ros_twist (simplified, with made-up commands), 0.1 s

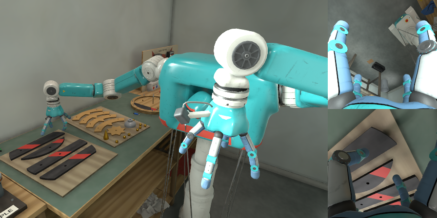R 203 -747 922, 0 0 -100, -17 99 0, 62, tips 0 -38 123, 96 0 108, 0 37 123, -96 0 108. L 484 124 1242, 0 0 -100, 0 -100 0, 126, tips 0 73 123, 73 0 123, 0 -73 123, -73 0 123. Base. Camera 857 177 1504, -83 -40 -40, -46 89 7

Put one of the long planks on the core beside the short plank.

right_twist: {linear: {x: 0.194, y: -0.063, z: 0.000}, angular: {x: -0.01, y: -0.01, z: -0.46}}
right_gripper: {position: 0.062}
right_thumb: {thumb_x: 0.000, thumb_y: 0.000, thumb_z: 0.000}
right_index: {index_x: 0.000, index_y: 0.000, index_z: 0.000}
right_middle: {middle_x: 0.000, middle_y: 0.000, middle_z: 0.000}
right_ring: {ring_x: 0.000, ring_y: 0.000, ring_z: 0.000}
left_twist: {linear: {x: 0.000, y: 0.000, z: 0.000}, angular: {x: 0.00, y: 0.00, z: 0.00}}
left_gripper: {position: 0.126}
left_thumb: {thumb_x: 0.000, thumb_y: 0.000, thumb_z: 0.000}
left_index: {index_x: 0.000, index_y: 0.000, index_z: 0.000}
left_middle: {middle_x: 0.000, middle_y: 0.000, middle_z: 0.000}
left_ring: {ring_x: 0.000, ring_y: 0.000, ring_z: 0.000}
cmd_vel: {linear: {x: 0.000, y: 0.000}, angular: {z: 0.00}}
